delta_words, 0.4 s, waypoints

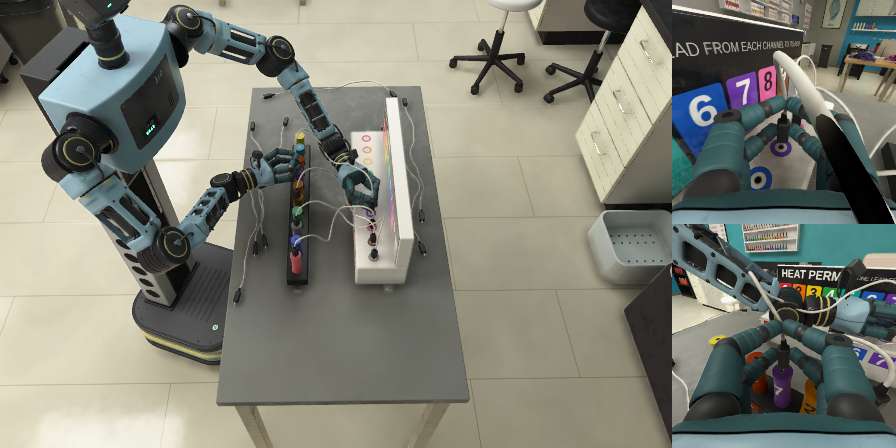R -119 1146 1040, 86 4 52, 52 -3 -86, 0, tips 18 -8 128, 19 5 128, -19 11 131, -19 -13 130. L 95 1163 905, 48 6 -87, -87 -5 -48, 0, tips 17 8 128, 19 -6 127, -19 -13 131, -19 11 130. Base. Camera 1306, 0 82 58, 100 0 0

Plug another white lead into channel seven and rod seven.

R right 1 down 16 away 1 tipaway 0t500520488i500470477m500461471r500539472 L down 18 near 1 tipleft 1t501480488i500529478m500539471r500461471 B500500500
